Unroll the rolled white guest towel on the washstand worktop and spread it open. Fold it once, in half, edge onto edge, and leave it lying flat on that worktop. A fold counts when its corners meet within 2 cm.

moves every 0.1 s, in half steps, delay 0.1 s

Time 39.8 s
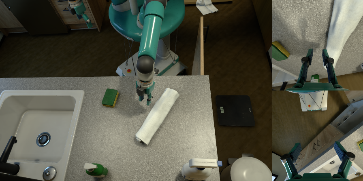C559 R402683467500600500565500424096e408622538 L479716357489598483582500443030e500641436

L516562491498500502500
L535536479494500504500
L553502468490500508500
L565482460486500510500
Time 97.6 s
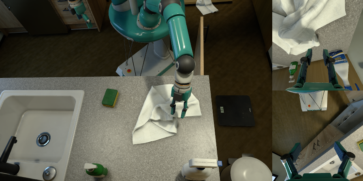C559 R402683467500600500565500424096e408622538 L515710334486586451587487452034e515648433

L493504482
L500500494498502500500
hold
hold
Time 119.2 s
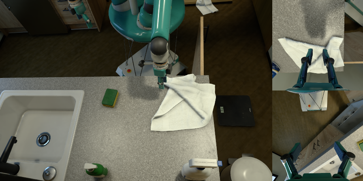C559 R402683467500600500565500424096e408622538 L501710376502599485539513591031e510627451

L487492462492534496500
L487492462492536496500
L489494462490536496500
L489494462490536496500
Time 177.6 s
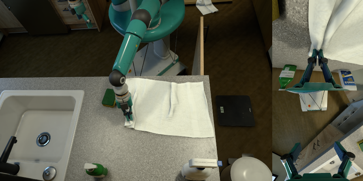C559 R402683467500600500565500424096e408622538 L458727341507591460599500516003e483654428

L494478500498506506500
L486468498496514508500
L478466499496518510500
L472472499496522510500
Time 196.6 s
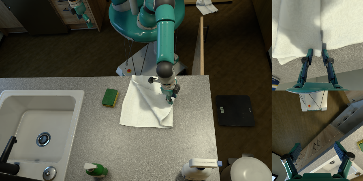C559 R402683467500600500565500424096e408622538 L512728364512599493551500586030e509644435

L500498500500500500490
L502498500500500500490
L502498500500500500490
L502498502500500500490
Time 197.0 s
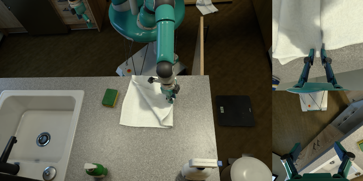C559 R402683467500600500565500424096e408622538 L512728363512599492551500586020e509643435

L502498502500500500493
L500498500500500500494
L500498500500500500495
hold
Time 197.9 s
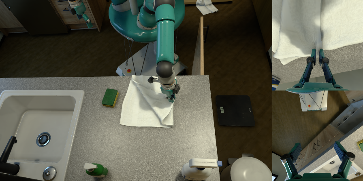C559 R402683467500600500565500424096e408622538 L511727363512599492552500585008e509643435

L490470498500508500500
L494482498
L500492498
hold
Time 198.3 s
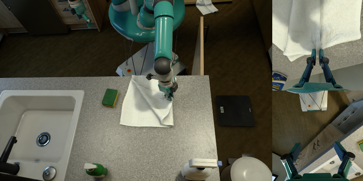C559 R402683467500600500565500424096e408622538 L509722363512599491556501583008e508641436

L502498502
hold
L504504502
L506512502502496500500
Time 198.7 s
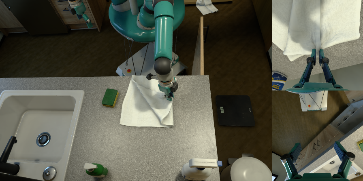C559 R402683467500600500565500424096e408622538 L509722363512599491556501583008e508641436

L508520504502494500500
L510522506500492500500
L510520506498492500500
L506514504500494500510
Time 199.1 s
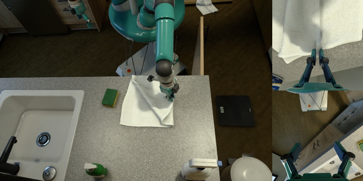C559 R402683467500600500565500424096e408622538 L511726364512599493553500585008e509643435

L502504502
L500496502500500500509
hold
L498494502500500500508
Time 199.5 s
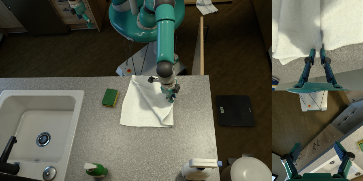C559 R402683467500600500565500424096e408622538 L512728364512599493551500586018e509643435

L498492500
hold
L500496502
L500496502
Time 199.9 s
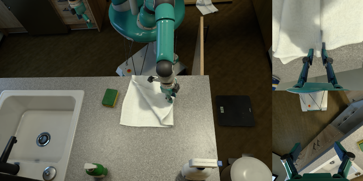C559 R402683467500600500565500424096e408622538 L511727364512599493551500586026e509643435

hold
hold
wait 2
L502498500500500500474
hold
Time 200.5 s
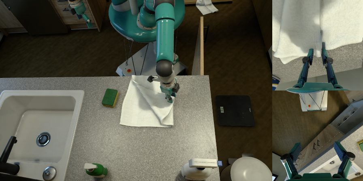C559 R402683467500600500565500424096e408622538 L511727364512599493551500586026e509642435

hold
L500498502
hold
hold
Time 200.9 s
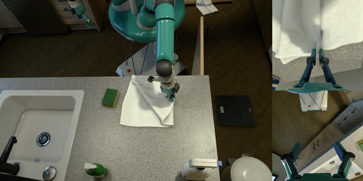C559 R402683467500600500565500424096e408622538 L511727364512599493551500586007e509642435

hold
hold
hold
L498490498498504502500
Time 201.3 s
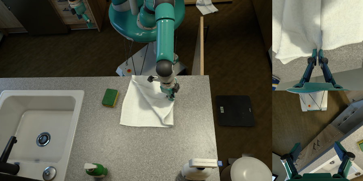C559 R402683467500600500565500424096e408622538 L511727364512599493551500586004e509642436

L494480498496508504500
L490468496496514506500
L488462496496518508500
L490466496496516506500
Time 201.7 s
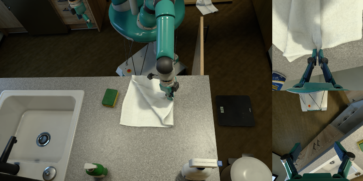C559 R402683467500600500565500424096e408622538 L510722364508599489557504582004e509640437

L492476496498510504500
L496486498498506504500
hold
hold
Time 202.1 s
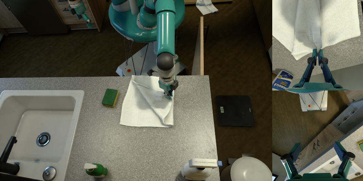C559 R402683467500600500565500424096e408622538 L508718363504599487562508578004e509638439

hold
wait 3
L494492498498506500500
L486484494498512500500
L474472489496520502500
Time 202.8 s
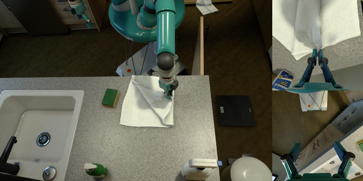C559 R402683467500600500565500424096e408622538 L508718363504599486564508577004e509638439

L464464487494528502500
L457462483492530500500
L449464480490532496500
L445468480490532492500
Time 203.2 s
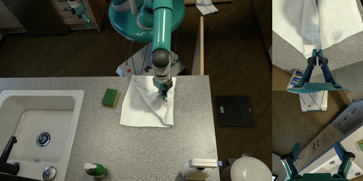C559 R402683467500600500565500424096e408622538 L500711360501598482577511563004e507637440

L443470478488532490500
L441474478488532488500
L441476478488530486500
L441484478488528486500
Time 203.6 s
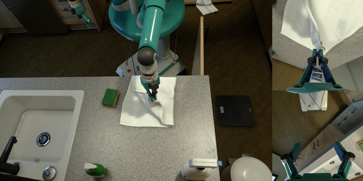C559 R402683467500600500565500424096e408622538 L487705355503596474590509542004e501636439

L441494478489528484500
L443506478491528482500
L443516478491528480500
L443520478489526478500
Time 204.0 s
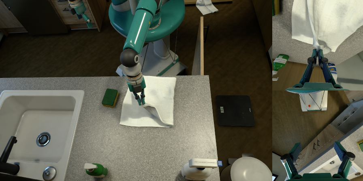C559 R402683467500600500565500424096e408622538 L474704350508593465598499521004e493639437

L443522478489526478500
L445526480491524480500
L449530482491522480500
L452536484491520480500
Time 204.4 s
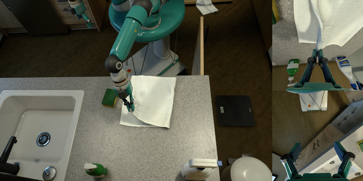C559 R402683467500600500565500424096e409622538 L462710345516588456599483503004e484644434

L458536487493516482500
L470528491494512488500
L480518495496508492500
L492508500
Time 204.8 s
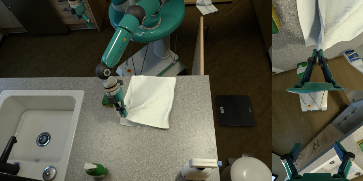C559 R402683467500600500565500424096e409622538 L452717342522583449595470492004e476651431

hold
hold
hold
hold
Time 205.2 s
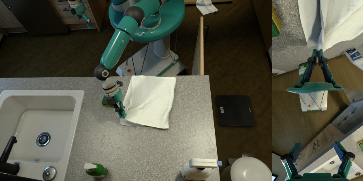C559 R402683467500600500565500424096e408622538 L451719342522583448595469491004e475652431

hold
L502496502
hold
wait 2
L494500500
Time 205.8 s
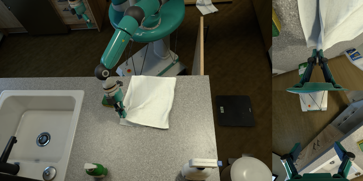C559 R402683467500600500565500424096e408622538 L451719342522583448595469491004e475652431

L488506498500502500500
L482514495502504502500
L480520495502504506500
L488524496500504506500
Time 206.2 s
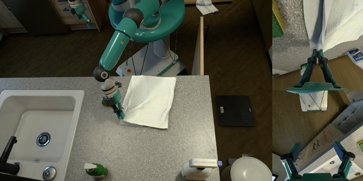C559 R402683467500600500565500424096e408622538 L448721341520584449595470489004e474654430

L498524496500504506500
L502518498
L504512500
L502504502500500502500
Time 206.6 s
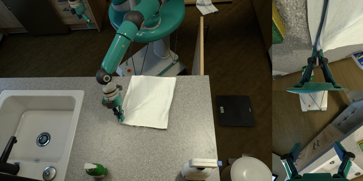C559 R402683467500600500565500424096e408622538 L448726340516584449596473487004e474656429

hold
L502496500
hold
L500498500500500500510
L500496500500500500505
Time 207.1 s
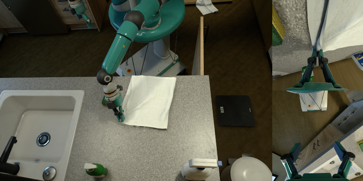C559 R402683467500600500565500424096e408622538 L448727340516584449596474487004e474656429

L498494502500500500513
L498492502
L498492500500500500522
L500492500
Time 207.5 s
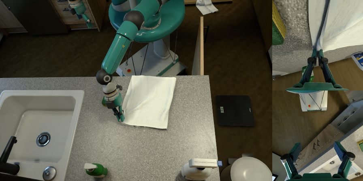C559 R402683467500600500565500424096e408622538 L447726340516584449596474488004e474656429

L498494502
L496488504
L494482506
L496468512502502502500
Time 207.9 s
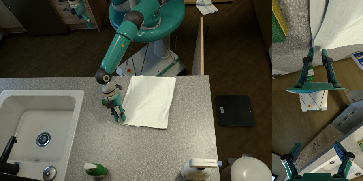C559 R402683467500600500565500424096e408622538 L447725340516584449596474488026e474656429

L499454518506502504500
L513442524514500508500
L525438527518502511500
L527448521518502511500
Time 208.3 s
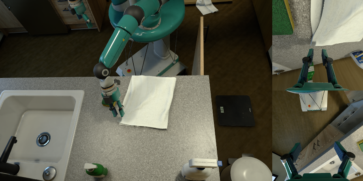C559 R402683467500600500565500424096e408622538 L447716344513587453597478486026e476650432

L524466515514500508500
L512482506
L504492502502500500500
hold
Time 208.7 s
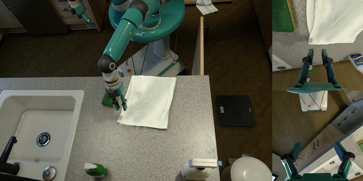C559 R402683467500600500565500424096e408622538 L451709347507592461598485483026e480646433

hold
L511492516504498502500
L523486537510498502500
L536478557514496504500
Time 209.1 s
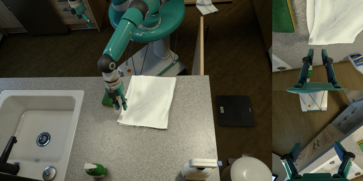C559 R402683467500600500565500424096e408622538 L452708348507593463598486483026e481645434

L546472572518494505503
L549470580520494505503
L549472580522494505500
L549472580522494505500
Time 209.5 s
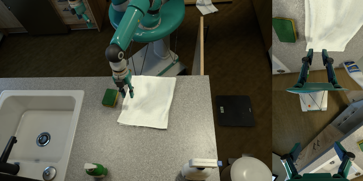C559 R402683467500600500565500424096e408622538 L461703363505597474599491486029e490634441

L549470580522494505500
L547470580522492505500
L546472578522494505500
L538476563518496505500
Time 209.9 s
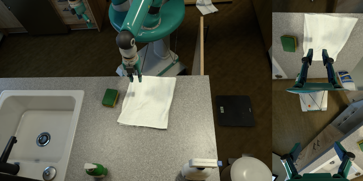C559 R402683467500600500565500424096e408622538 L472697380502599490599497490029e499626451

L529482545514496502500
L515490523
hold
hold
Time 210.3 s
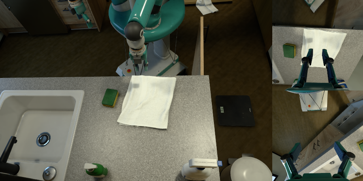C559 R402683467500600500565500424096e408622538 L478694390500600499600500492029e504622457

L500498500
hold
hold
hold
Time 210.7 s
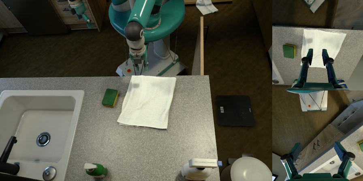C559 R402683467500600500565500424096e408622538 L478694390500600500600500492029e504622456

hold
hold
hold
hold
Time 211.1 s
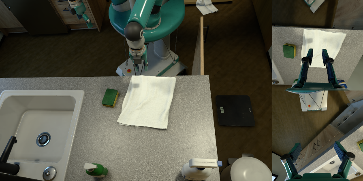C559 R402683467500600500565500424096e408622538 L478694390500600500600500492029e504623456

hold
hold
hold
hold
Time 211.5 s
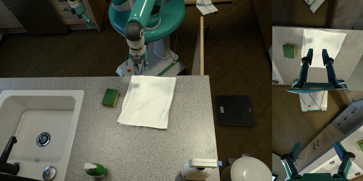C559 R402683467500600500565500424096e408622538 L478694390500600500600500492029e504623456

done
